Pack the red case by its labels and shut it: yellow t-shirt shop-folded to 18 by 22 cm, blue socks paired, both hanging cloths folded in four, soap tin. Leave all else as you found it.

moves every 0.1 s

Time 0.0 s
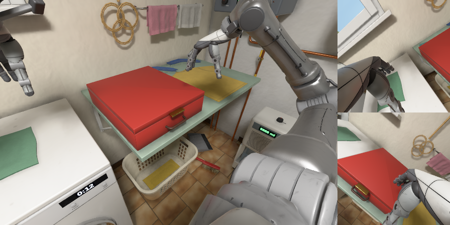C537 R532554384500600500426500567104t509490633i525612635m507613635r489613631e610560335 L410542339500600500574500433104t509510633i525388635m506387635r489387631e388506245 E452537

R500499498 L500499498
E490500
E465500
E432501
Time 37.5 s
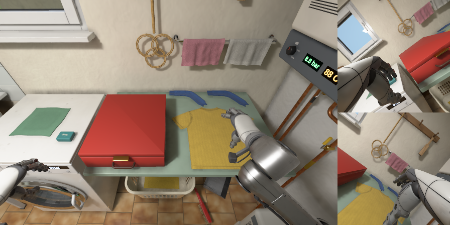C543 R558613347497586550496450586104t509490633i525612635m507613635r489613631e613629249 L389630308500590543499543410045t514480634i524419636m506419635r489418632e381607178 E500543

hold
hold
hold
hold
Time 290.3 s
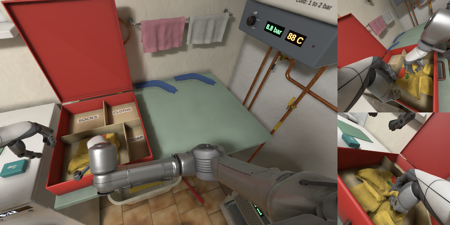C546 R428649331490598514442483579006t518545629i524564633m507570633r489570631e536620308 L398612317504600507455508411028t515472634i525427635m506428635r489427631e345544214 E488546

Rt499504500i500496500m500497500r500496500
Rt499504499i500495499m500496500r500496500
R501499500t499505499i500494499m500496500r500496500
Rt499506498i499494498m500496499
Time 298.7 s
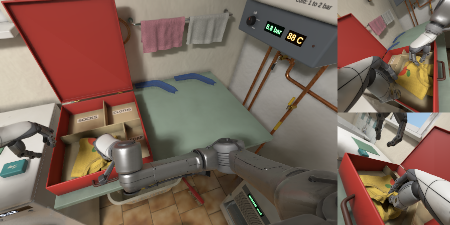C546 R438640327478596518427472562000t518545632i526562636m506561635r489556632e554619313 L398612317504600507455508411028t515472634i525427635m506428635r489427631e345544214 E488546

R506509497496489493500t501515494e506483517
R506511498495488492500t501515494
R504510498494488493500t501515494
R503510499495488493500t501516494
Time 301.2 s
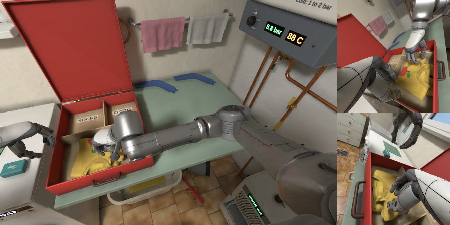C546 R441635327495600501404495528025t515530634i524571635m506571635r489571631e556596331 L398612317504600507455508411028t515472634i525427635m506428635r489427631e345543214 E488546

R499469514500486498500
R498473518500486499500
R497477519499487499500
R497481518499490499500
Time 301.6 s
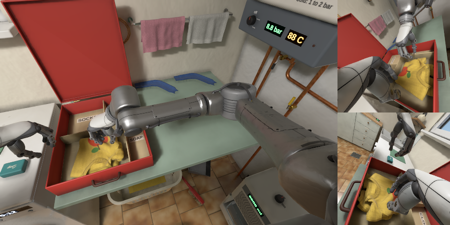C546 R440624335497600500400497509025t515530634i524571635m506571635r489571631e555579339 L398611317504600507455508411028t515472634i525427635m506428635r489427631e345543214 E488546

R497485515500493500500
R499491510500495500500
hold
R501498500
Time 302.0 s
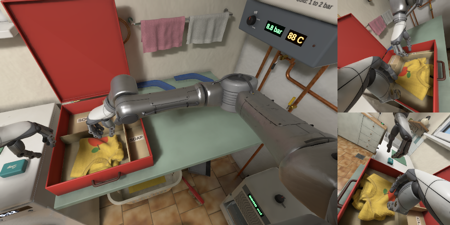C546 R439621338498600500400498503025t515530634i524571635m506571635r489571631e554573341 L398611317504600507455508411028t515472634i525427635m506428635r489427631e345543214 E488546

R501499499
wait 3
R506497502 L501504503500493501500t500502500i500497500m500497500r500497500
R511495505 L501510507499486501500t499506500i500494500m500493500r500494500
R514494506 L501514509498483501500t499509500i500491500m500490500r500491500
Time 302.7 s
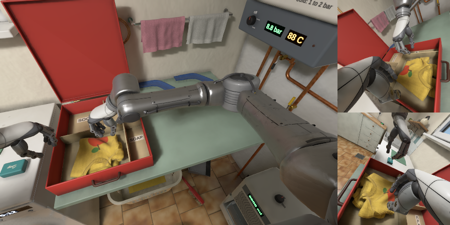C546 R441621340498600500400498503025t515530634i524571635m506571635r489571631e556572341 L397614318503600507464507407033t515474634i525425635m506425635r489424631e345550215 E488546

R513493506 L501516508498483501500t498511500i500489500m500489500r500489500
R513493506 L501518507498483501500t498511500i500489500m500489500r500489500
R513494506 L501521507498483501500t498511500i500489500m500489500r500489500
R512495506 L501524506499484501500t498511499i500489500m500489500r500489500
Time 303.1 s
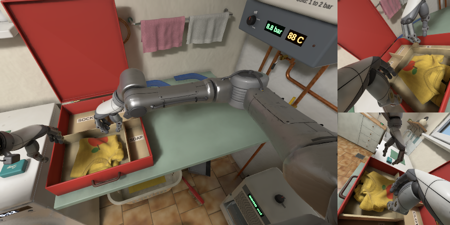C546 R446618343497600500400497503025t515530634i524571635m506571635r489571631e561570341 L397622322501600504489504401059t512487634i525411635m506411635r489411631e346569219 E488546

R511495505 L502527506500486501500t498511499i500489500m500489500r500489500
R509495503 L501530504500488501500t498511500i500489500m500489500r500489500
R507496502 L502532503500490501500t498511500i500489500m500489500r500489500
R504497501 L502533502500492501500t498510500i500491500m500491500r500491500
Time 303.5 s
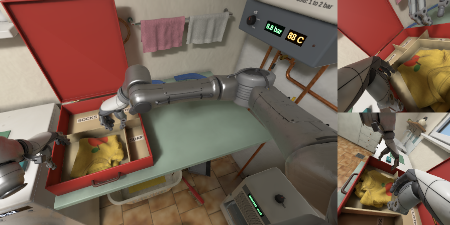C546 R450617344498600500400498503025t515530634i524571635m506571635r489571631e565569341 L397635324500600503508503400087t510501634i525397636m506397635r489397631e351586222 E488546

L502533501500494500500t499506500m500494500r500494500
L501531500i500498500
L500529499e509516498
L501523499e507512499
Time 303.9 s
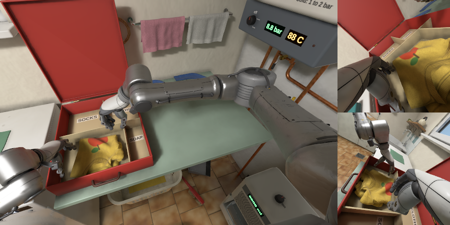C546 R450616345498600500400498503025t515530634i524571635m506571635r489571631e565568341 L397649325500600503513503401099t509507634i525392636m507391635r488391631e356597221 E488546

L502517499500499501500e506511500
L504509500500497500500
L507502502500494500500
L509499502500493500500
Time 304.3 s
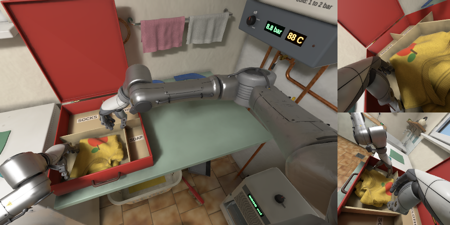C546 R450616345498600500400498503025t515530634i524571635m506571635r489571631e565569341 L399654325500600503518503402099t509507634i525392636m507391635r488391631e359602221 E488546

L509498502501493501500
L509499502500493501500
L509499502500493500500
L509499502500493500500
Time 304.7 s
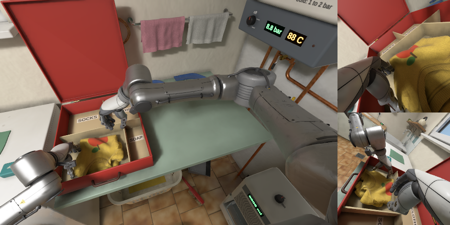C546 R450616345498600500400498503025t515530634i524571635m506571635r489571631e565569341 L402654326499600503528503404099t509507634i525392636m507391635r488391631e363607224 E488546

L509499502500494500500
L509498502500494500500
L509499502500493500500
L509499502500493500500
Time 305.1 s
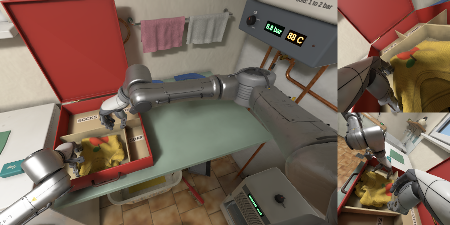C546 R450616345498600500400498503025t515530634i524571635m506571635r489571631e565569341 L405654328499600503538503407099t509507634i525392636m507391635r488391631e367613228 E488546

L509499502500493501500
hold
hold
L501499499500500500500
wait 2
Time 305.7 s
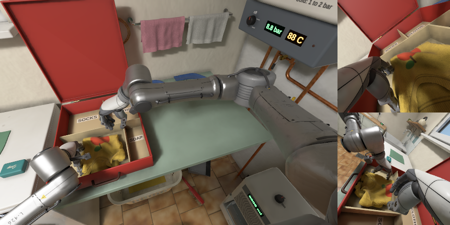C546 R450616345498600500400498503025t515530634i524571635m506571635r489571631e564569341 L407654328499600503543503410099t509507634i525392636m507391635r488391631e370616230 E488546

hold
L501500499
hold
L501500499
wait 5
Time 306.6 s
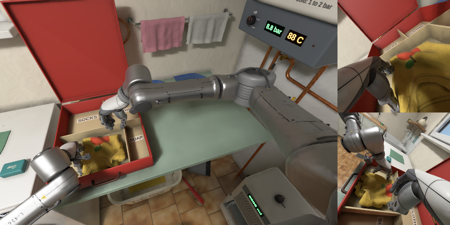C546 R450616345498600500400498503025t515530634i524571635m506571635r489571631e564569341 L407654328499600503543503410099t509507634i525392636m507391635r488391631e370616230 E488546

L490498496500506500500
L479495492500512500500
L481485492500512500500
R501499498 L489475494500509500500i500501500m500502500r500501500e479471495
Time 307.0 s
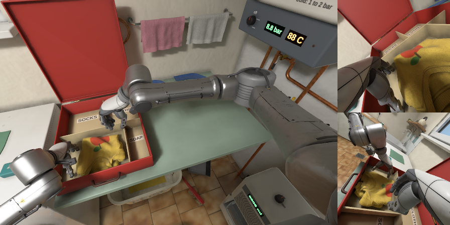C546 R450616345498600500400498503025t515530634i524571635m506571635r489571631e565569342 L401650326499600503530503405099t509507634i525392636m506391635r489391631e364608224 E488546

L495469497500507500500t501496500i500505500m500505500r500505500e481472501
L498467499500507500500t501493500i500508500r500508500
L500469499500511500500t502491500i500504500m500505500r500505500
L500470498500515500500t500498500i500504500m500505500r500505500
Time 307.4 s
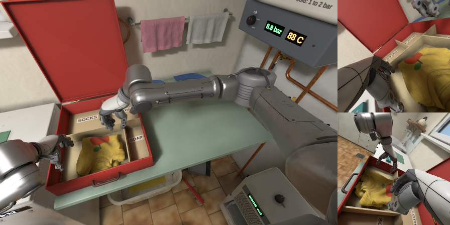C546 R450617345498600500400498503025t515530634i524571635m506571635r489571631e565569341 L399637325499600503516503401085t511499634i525398636m506397635r489398631e356596224 E488546

L500471496500516500500t500497500i500503500m500505500
L500473496500516500500t500495500m500501500
L501475496500516500500t501481500i499509501m500504500
L501477497500515500500t500501500i500500499m500501500
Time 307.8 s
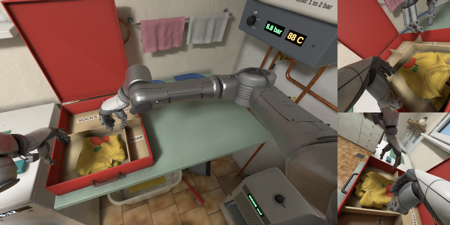C546 R450617345498600500400498503025t515530634i524571635m506571635r489571631e565569341 L399626324499600503492503400069t512489635i524405636m506401635r489400631e349580223 E488546

L502481497500512500500t499500500i500501500m500502500
L502486497500509499500t499509499i500496499m500499500
L501493498500505499500i500498500
hold
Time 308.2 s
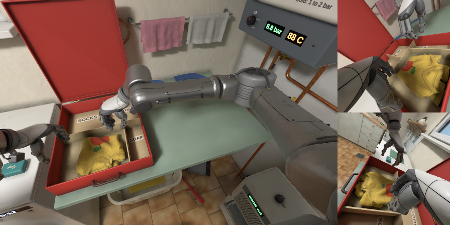C546 R450617345498600500400498503025t515530634i524571635m506571635r489571631e565569341 L399622323501600503480503402078t511496634i525402635m506401635r489400631e347571222 E488546

hold
hold
L510508504500498501500t499503500i500497500m500497500r500497500
L518517509500497501500t499506500i500494500m500494500r500494500
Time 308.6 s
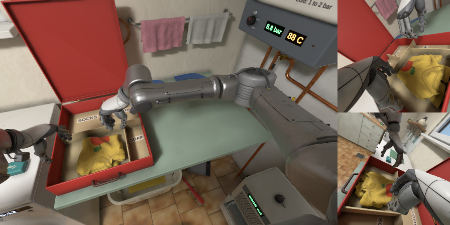C546 R450616345498600500400498503025t515530634i524571635m506571635r489571631e565569342 L402624325500600503482503402082t511498634i525400635m506400635r489399631e347574223 E488546

L521522511500496500500r500495500
L521523510500496500500
L520524509500496500500
L518524508501497500500
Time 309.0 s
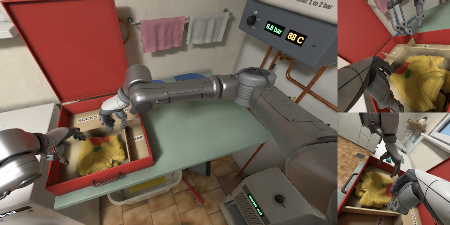C546 R450617345498600500400498503025t515530634i524571635m506571635r489571631e565569341 L410635329500600503488503401091t510503634i525396635m506396635r489395631e353590230 E488546

L516524506
L514523505
L511519504
L508515503
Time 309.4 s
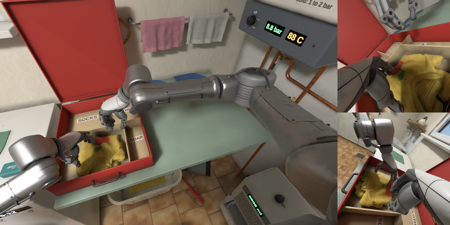C546 R450617345498600500400498503025t515530634i524571635m506571635r489571631e565569341 L415644332500600503488503401091t510503634i525396635m506395635r489395631e359600233 E488546

L504513501
L502511500
L501510499
L501510499
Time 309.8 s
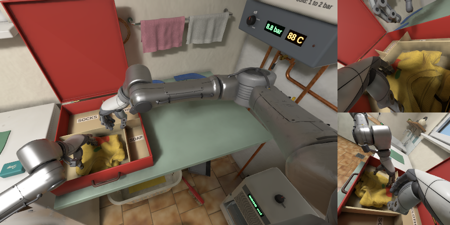C546 R450616345498600500400498503025t515530634i524571635m506571635r489571631e565569341 L415649332500600503489503401091t510503634i525396635m506395635r489395631e361604233 E488546

L501510499
L501510499
L501506499
hold
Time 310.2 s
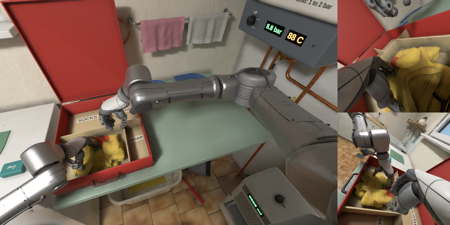C546 R450617345498600500400498503025t515530634i524571635m506571635r489571631e565569341 L415653332500600503488503401091t510503634i525396635m506395635r489395631e362606232 E488546

L504500500
L507500501
L509500502t500499500e504503509
L510500502e504503509
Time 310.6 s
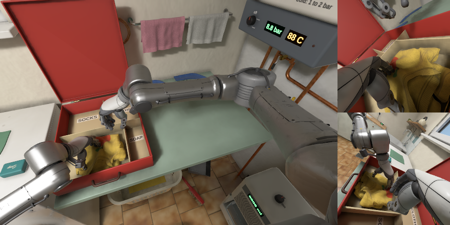C546 R450617345498600500400498503025t515530634i524571635m506571635r489571631e565569341 L417653333500600503488503401092t510504633i525396635m506395635r489395631e363606233 E488546

L510500502
L509500502
L509500502i501500500
L509500502t500498501
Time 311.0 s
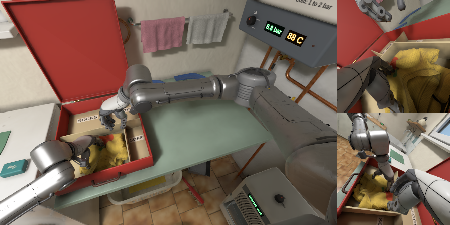C546 R450617345498600500400498503025t515530634i524571635m506571635r489571631e565569341 L421653334500600503488503401092t510504633i525396635m506395635r489395631e365608236 E488546

L509500502t500497501
L509500502
L507500501i500499500
Lm501500500
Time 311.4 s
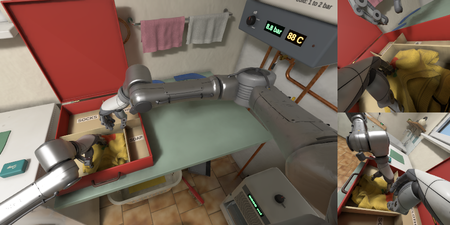C546 R450617345498600500400498503025t515530634i524571635m506571635r489571631e564569341 L423653335500600503488503401092t510503634i525395635m506395635r489395631e366610238 E488546

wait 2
Lt501497500
hold
Rt500497500i500503500m500503500r500503500 L501491499
L501475499
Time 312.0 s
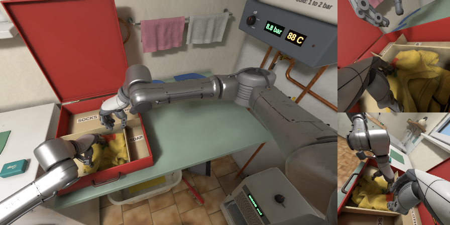C546 R450617345498600500400498503028t515529634i524572635m506573635r489573631e565569341 L423650335500600503488503401090t510501634i525395635m507395635r489395631e366609238 E488546

L499462498500500500500t501496500i500503500m500504500r500503500
L496458495500502500500t501495500i500507500m499507500r500507500
L490461490500503500500i500510500m499510500r500510500
L483466485500504500500t501495500i500505500m500505500r500505500
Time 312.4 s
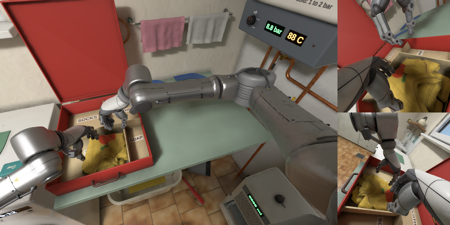C546 R450617344498600500400498503031t515527634i524574635m506574635r489574632e564569341 L420634332500600504486504401077t511496634i525403635m506404635r489403631e360600239 E488546

R497504496500498500500 L478470482499504500500t501495500i500505500m500504500r500504500
R489513492500495500500 L475473481499504500500t500493500r500502500
R485520490500492500500 L473476482500503500500t501481499i499511500m500506499
R486524490501491500500 L472480484501502500500t500499500i500501500m500501500e483459471
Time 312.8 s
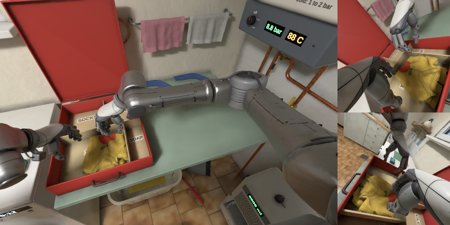C546 R445623342498600499400498494031t515527634i524574635m506574635r489574632e560571341 L408623325500600504480504402058t513483634i525410636m507408635r489405631e351583229 E488546

R489525491501492501500 L475485486502501500500t499504500e488464473
R492527493500493501500 L479489489
R496527495500495500500 L487493492501499500500
R498526497 L495496497
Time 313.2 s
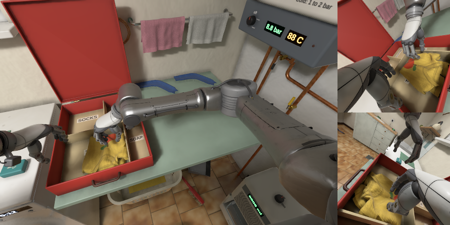C546 R442635340498600500401498485031t515527634i524574635m506574635r489574632e555577340 L400619321501600506481506402068t512491634i525407635m507407635r489406631e347571219 E488546

R499522498 L500499499500500500500
R500517498
R501514498
R501514499e498507497
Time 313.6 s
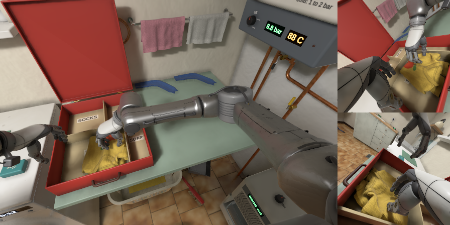C546 R441643339498600500401498485031t515527634i524574635m506574635r489574632e554582338 L400619321501600506480506402069t512491634i525407635m507407635r489406631e347570219 E488546

R501514499e498507497
R501514499e498507497
R501515499e498507497
R501514499
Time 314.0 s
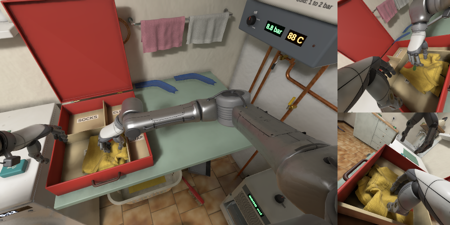C546 R441649339498600500401498485031t515527634i524574635m506574635r489574632e553585337 L400619321501600506480506402069t512491634i525407635m507407635r489406631e347570219 E488546

R501511499
hold
R502494499 L501499499
R502483499
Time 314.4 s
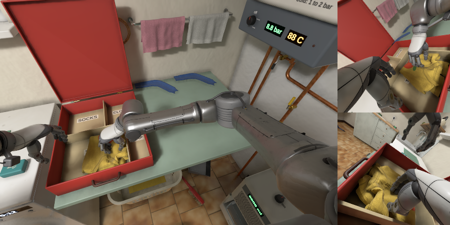C546 R441649339498600500401498485031t515527634i524574635m506574635r489574632e553586336 L400619321501600506480506402069t512491634i525407635m507407635r489406631e347570219 E488546

R501476499
R501473499
R504471501500502500500
R509467504500505500500
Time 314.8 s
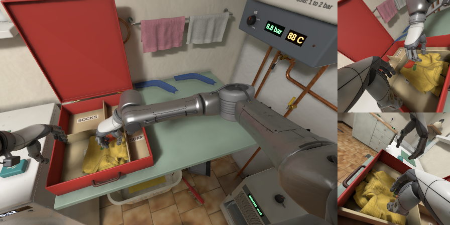C546 R442638340498600500401498488031t515527634i524574635m506574635r489574632e555580338 L400619321501600506480506402069t512491634i525407635m507407635r489406631e347570219 E488546

R513466506500506500500
R515465507500507500500
R514467506500507500500
R512470506499506500500
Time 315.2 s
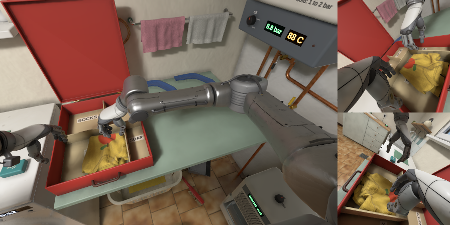C546 R447624343498600500400498498031t515527634i524574635m506574635r489574632e561574340 L400619321501600506480506402069t512491634i525407635m507407635r489406631e347570219 E488546

R511475505499505500500
R508479503500504500500
R506487502
R503494500500501500500
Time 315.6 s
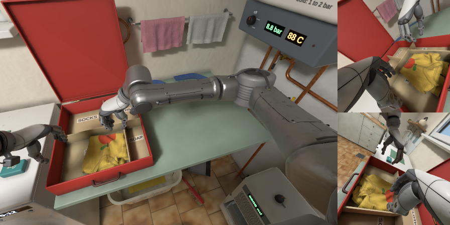C546 R450616344498600500400498502031t515527634i524574635m506574635r489574632e565569341 L400619321501600506480506402069t512491634i525407635m507407635r489406631e347570219 E488546

hold
hold
R517496509501507501500t500498500i500502500m500501500r500502500
R532492518501514502500t500497500i500503500m500503500r500503500
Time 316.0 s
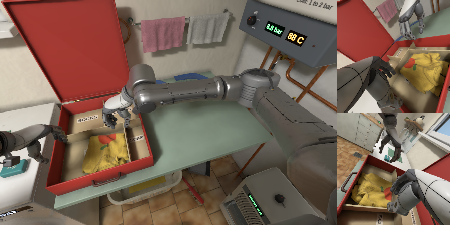C546 R455615347497600501401497510032t515527634i524575635m506575635r489575632e568569341 L400619321501600506480506402069t512491634i525407635m507407635r489406631e347570219 E488546

R539491521501516503500
R538492520501516503500e535501492
R536493520501516502500
R534494519501516502500
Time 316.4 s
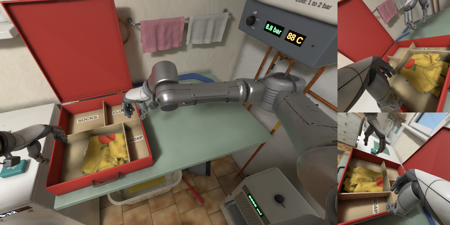C546 R470613356493600503406492533036t514525634i524577635m506577635r489577632e583570337 L400620321501600506480506402069t512491634i525407635m507407635r489406631e346570218 E488546

R533495519501517502500
R534495519501517502500
R534496518501516502500
R532497518502516503500
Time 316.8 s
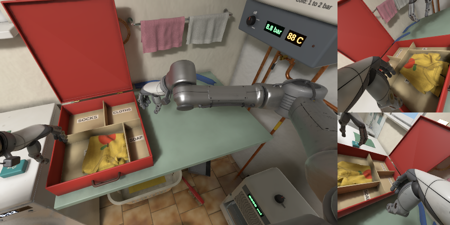C546 R484611364491599507417488555036t514525634i524577635m506577635r489577632e595573332 L400620321501600506480506402069t512491634i525407635m507407635r489406631e346570218 E488546

R531498517502516502500
R530499517501516502500
R529499517501517501500
R529499516502517501500
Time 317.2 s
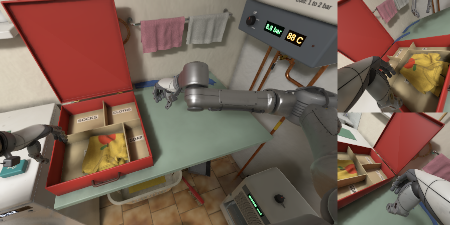C546 R496610372490599511434485574036t514525634i524577635m506577635r489577632e603576327 L400620321501600506480506402069t512491634i525407635m507407635r489406631e346570218 E488546

R528499515502517500500e511502493
R528500515502516500500
R527500515502516500500
R526501514502517501500
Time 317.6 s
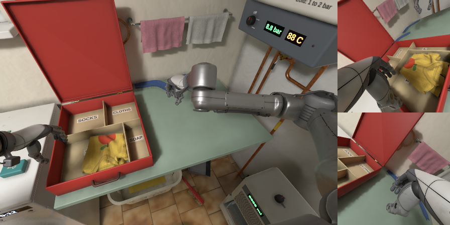C546 R508610379492598516454483587036t514525634i524577635m506577635r489577632e608577323 L400620321501600506480506402069t512491634i525407635m507407635r489406631e346570219 E488546

R525500514502517501500
R524501514502516500500
R523501513501515500500
R521501512501515500500
